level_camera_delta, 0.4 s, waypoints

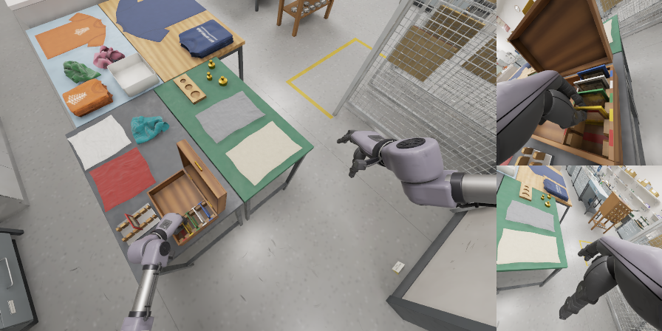R 310 534 273, 0 100 0, -3 0 100, 96, tips 15 -12 123, 26 105 124, 5 106 125, -16 106 122, -40 102 103. L -290 889 112, 8 99 8, -32 10 -94, 0, tips 14 -38 124, 21 -54 125, 5 -45 62, -12 -43 56, -28 -40 51. Base. Camera 1772, 0 91 41, 100 0 0

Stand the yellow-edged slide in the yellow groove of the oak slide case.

L500500500500500500506t501507500i501492499m500501505r500502504l500501504 B500500500
